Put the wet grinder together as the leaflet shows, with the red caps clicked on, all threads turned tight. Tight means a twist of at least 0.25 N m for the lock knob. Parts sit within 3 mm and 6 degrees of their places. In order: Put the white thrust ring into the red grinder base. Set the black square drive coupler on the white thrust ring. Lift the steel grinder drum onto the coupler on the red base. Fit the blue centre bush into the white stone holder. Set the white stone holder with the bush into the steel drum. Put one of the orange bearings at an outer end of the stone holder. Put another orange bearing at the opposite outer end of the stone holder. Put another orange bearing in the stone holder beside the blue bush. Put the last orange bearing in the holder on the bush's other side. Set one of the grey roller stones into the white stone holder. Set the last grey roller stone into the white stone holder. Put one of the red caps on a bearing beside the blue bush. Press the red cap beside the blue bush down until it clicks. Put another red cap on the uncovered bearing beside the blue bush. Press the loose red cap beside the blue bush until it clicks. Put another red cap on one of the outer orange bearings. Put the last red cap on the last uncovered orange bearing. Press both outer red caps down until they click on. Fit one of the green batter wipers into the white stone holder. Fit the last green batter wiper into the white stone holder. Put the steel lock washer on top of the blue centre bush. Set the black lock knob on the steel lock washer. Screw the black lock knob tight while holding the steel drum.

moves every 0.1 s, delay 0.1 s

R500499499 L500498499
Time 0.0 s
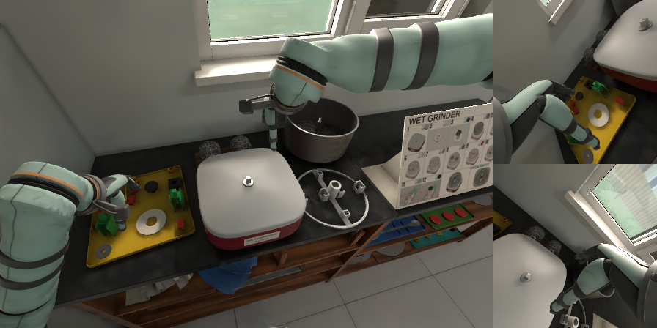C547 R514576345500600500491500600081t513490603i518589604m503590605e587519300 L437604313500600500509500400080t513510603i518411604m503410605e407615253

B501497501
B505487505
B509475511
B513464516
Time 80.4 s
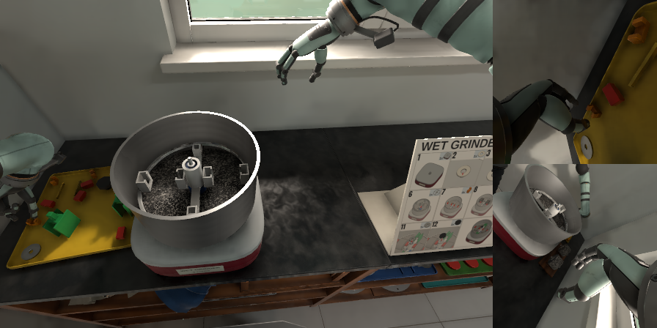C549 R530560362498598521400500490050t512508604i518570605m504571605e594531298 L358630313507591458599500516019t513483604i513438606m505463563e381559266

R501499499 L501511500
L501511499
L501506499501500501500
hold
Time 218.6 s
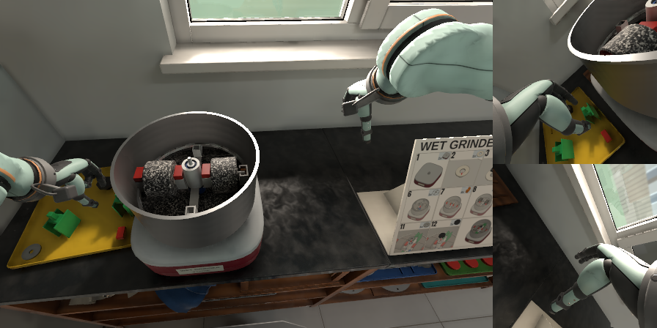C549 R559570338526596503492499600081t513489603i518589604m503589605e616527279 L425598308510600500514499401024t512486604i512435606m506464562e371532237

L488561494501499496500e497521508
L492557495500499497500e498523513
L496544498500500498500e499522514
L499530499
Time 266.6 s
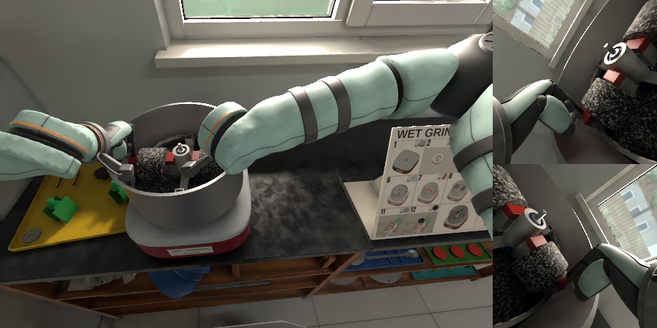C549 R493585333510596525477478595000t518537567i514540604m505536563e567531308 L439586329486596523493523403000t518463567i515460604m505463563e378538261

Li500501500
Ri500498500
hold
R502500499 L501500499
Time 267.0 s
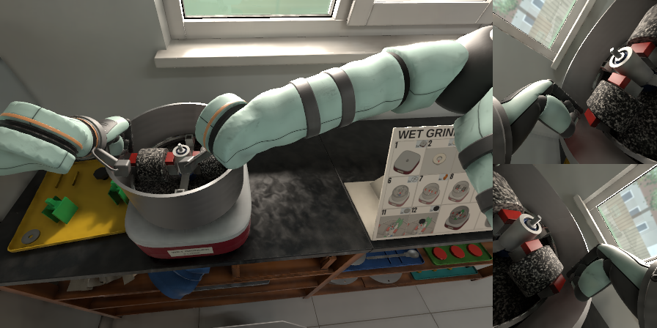C549 R493583333510596525477478595000t518537567i514541604m505536563e567529307 L439583329486596524493523403000t518463567i514460605m505463563e378536260

R502505497499501499500i500499500 L502504496500501501500
R502509494 L503507493499502501500
R502508495 L502506494
R502506497 L501505497
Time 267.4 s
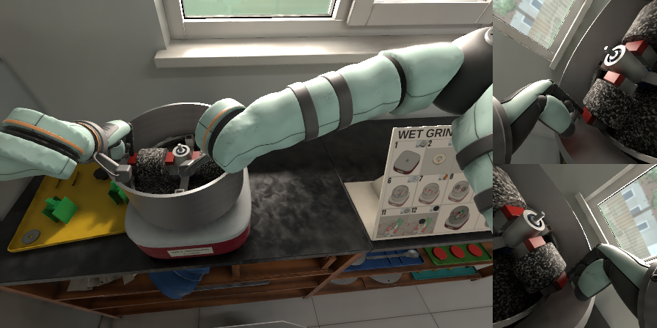C549 R494585332511596524478479595000t518537567i514540605m505536563e567530307 L440585327485596523491522403000t518463567i514460605m505463563e378537260

R501504499 L501504499
R501505500 L501505499
R501505501
R501505502499499499500 L501505499499498500500
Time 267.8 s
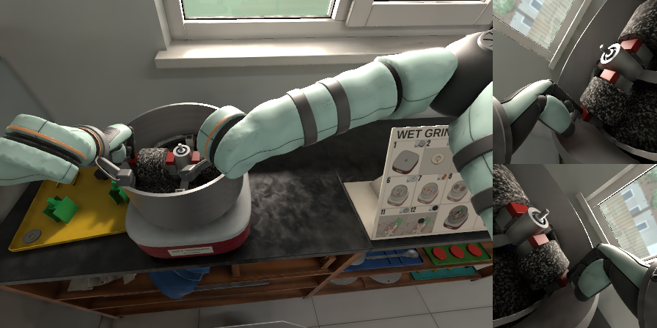C549 R494586332511596525478478595000t518537567i514541605m505536563e566531308 L439586327485596524491523403000t518463567i514458605m505463563e378538261

R501505503499498499500 L501505499i500502499
R501505503499498500500 L501505499499498500500i501503499
L501505499
L501504499
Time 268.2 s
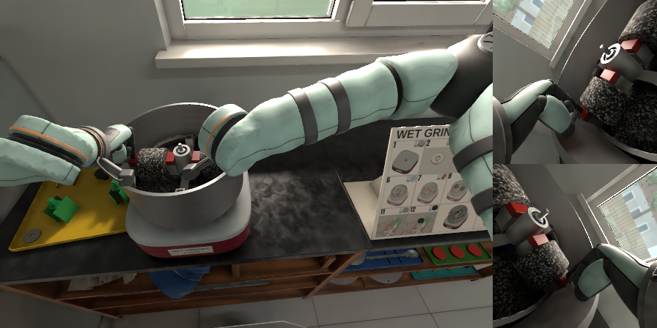C549 R494586333511596525476478595000t518537567i515539604m505536563e567531308 L439586327485596524494523403000t518463567i514457605m505463563e378538262

R501502500 L501502499
R501497500 L501497500
R501485500i500501500 L501485500
R501471499 L501471499i500504499
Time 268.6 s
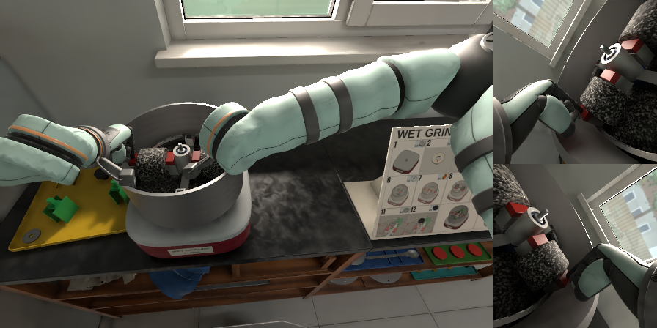C549 R494586332511596524475479595000t518537567i515539604m505536563e568531307 L440586326485596523494522403000t518463567i515458605m505463563e378537261

R501463497 L502464497i500501500
R501466496 L502466496i500499500
R501479498i500501500 L501479498
hold
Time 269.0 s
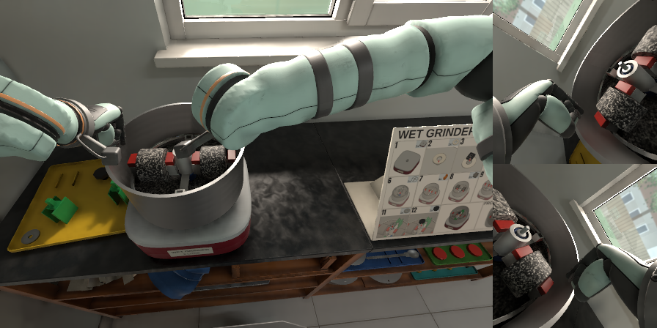C549 R494573332511596524475479595000t518537567i515538604m505536563e569523305 L440573326485596523494522403000t518463567i515461604m505463563e379531258

R501499501i500501500 L501499501i499500500
Ri500501500 L501499500i500502500
hold
Ri500501500 L501494498i500499500
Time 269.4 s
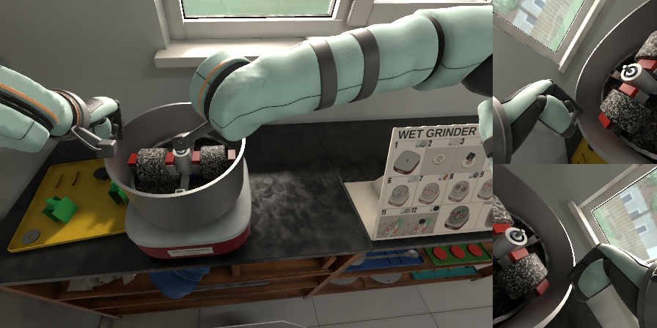C549 R494571332511596524475479595000t518537568i515537604m505536563e569522304 L440572326485596522494522403000t518463567i514460604m505463563e379531258

L501491498i500499500
Ri500501500 L501493499
hold
Li500499500
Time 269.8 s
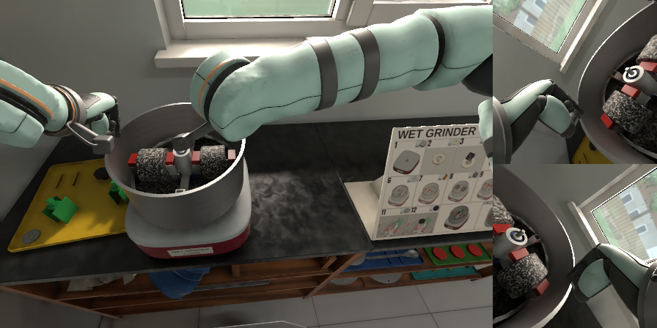C549 R494571332511596524475479595000t518536568i515537603m505536563e569522304 L440569326485596523494522403000t518463567i515462604m505463563e379530258

hold
Li499496501
Lt500499506i498489503m500500503
Lt498507525i498473505m499497518
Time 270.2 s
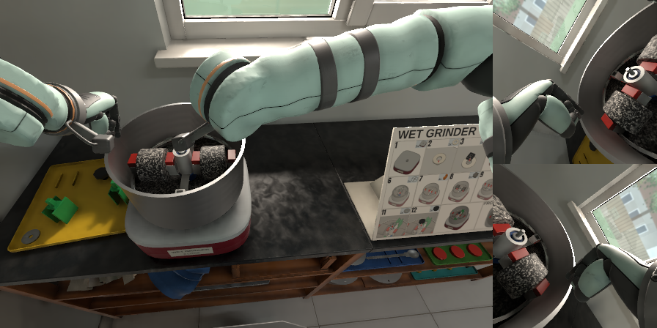C549 R494571332511596524475479595000t518536568i515537603m505536563e569522304 L440569326485596522494522403000t518463568i515462604m505463563e379530258

Lt496527536i499461502m498479535
Lt496543529i503460499m498459537
Lt497540514i503471496m499451524
Lt499526501i502483496m500468508
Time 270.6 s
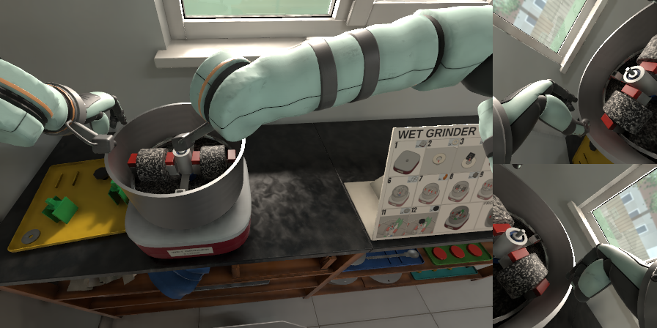C549 R494571332511596524475479595000t518536568i515537603m505536563e569522304 L440569326485596522494522403049t514492605i515423607m503438602e379530258

Li502493498m500482501
Li502497499m500493500
hold
Lt500501500
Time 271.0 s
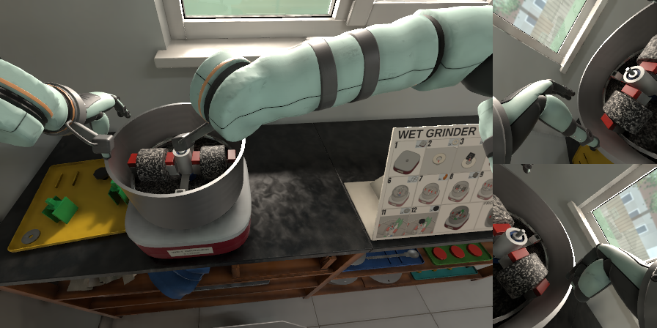C549 R494571332511596524475479595000t518536568i515537603m505536563e569522304 L440569326485596522494522403080t513510603i518413605m503411605e379530258

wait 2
R511496500 L496496500499507500500t500492501i500504500m500503499
R523494501 L491493502497514499500t500488501i500509500m500509499
R536497501 L485495503496522498500t500488501i500510500m500512500
R547503502 L480499504495529498500t500488500i500507499m500513500
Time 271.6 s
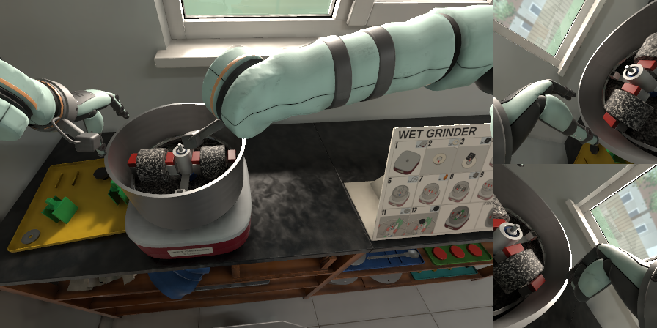C549 R498570332511596524475479595000t518536568i515537603m505536563e574522303 L438568326488597522484520403075t513504604i517418606m503414605e377530253

R552512503 L477501506494533499500t500489500i500508499m500513500
R553519504i500501500 L476501508494534499500t500498500i500501500m500501500
R553522505 L476502508494534500500t500493500i500505500m500502500
R552523504 L477502508494534501500t500497500i500504500m500504500e503509516
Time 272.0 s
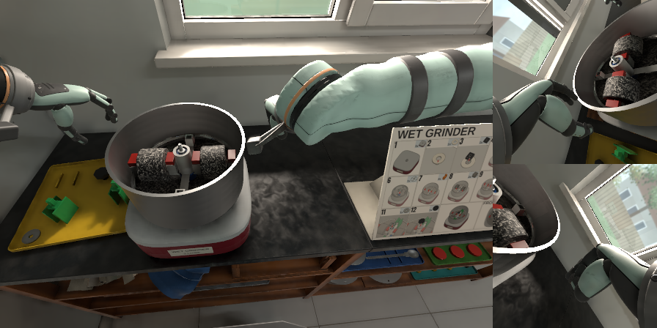C549 R520575335510596524475479595000t518536568i515537603m505536563e595527297 L428569329499599515442512420051t513492605i517427605m503428605e373532244

R552523503 L478502506495533502500m500505500e506510524
R551522503 L480503505495532502500t500501500i501500500m500502500e508511526
R549521503 L485510503496526502500t500495499i500503500m500501500
R546519503 L489520503497519502500t500499500i500502500m500502500
